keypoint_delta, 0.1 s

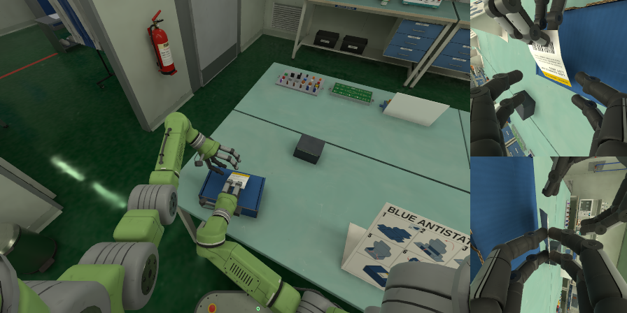R -1 681 393, 27 34 90, 10 -94 33, 0, tips 18 -7 146, 18 6 146, -18 7 147, -18 -6 146. L -23 664 472, 69 69 -20, -67 72 18, 69, tips 18 43 146, 18 -43 146, -18 -42 147, -18 43 147. Base. Head 0 52. Camera 1657, 0 79 62, 100 0 0

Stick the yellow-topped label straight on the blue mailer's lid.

R500516501501504499502495501t500503499i500496498m500492497r500507497 L513503494496503501502497500t500500500i500499500m500500500r500500500 B500500500 E501500
